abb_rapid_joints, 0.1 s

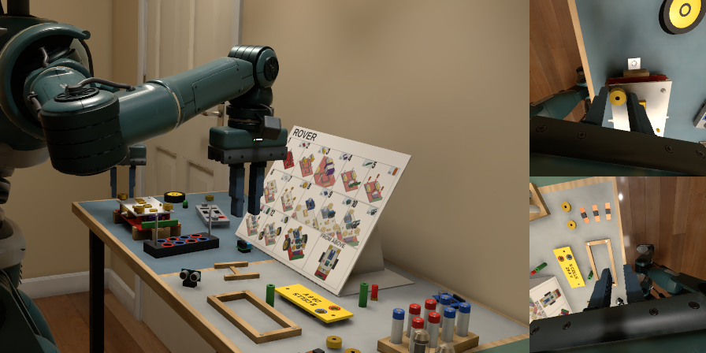R joints 119 102 -106 128 -87 103 -68, 279 -420 220, 0 0 -100, -100 -10 0, 19. L joints 92 76 -115 130 -105 72 -51, 315 300 76, 0 -1 -100, 96 -30 0, 30. Torso joints 411. Base. Camera -180 -1287 471, 48 85 -20, 87 -48 5
T_ROB_R: MoveAbsJ [118.9,102.5,-105.9,128.3,-86.9,103.3,-68.4], vmax, fine, tool0;
T_ROB_R: g_MoveTo 19.5;
T_ROB_L: MoveAbsJ [91.7,76.5,-114.6,130.2,-104.7,72.2,-51.3], vmax, fine, tool0;
T_ROB_L: g_MoveTo 30.2;
Set_torso [410.7];
Set_base [0.0,0.0,0.0];

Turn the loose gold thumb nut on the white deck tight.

T_ROB_R: MoveAbsJ [119.0,102.4,-105.7,128.3,-86.7,103.5,-68.4], vmax, fine, tool0;
T_ROB_L: MoveAbsJ [92.9,76.4,-115.7,130.3,-104.6,72.0,-20.7], vmax, fine, tool0;
Set_torso [409.3];
Set_base [0.1,0.0,0.0];
